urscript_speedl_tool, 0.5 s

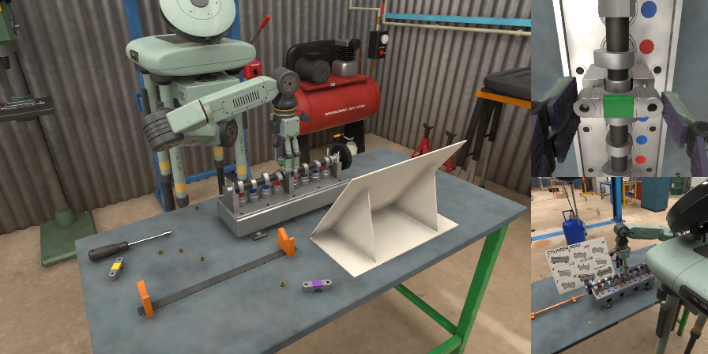R 47 473 1001, 0 100 0, -49 0 87, 70. Base. Camera 652, -1 47 88, 100 3 0

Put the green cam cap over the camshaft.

speedl(in_tool([0.000, 0.000, 0.022, 0.00, 0.00, 0.00]), a=5)
rq_move(115)
set_base([0.000, 0.000, 0.000])
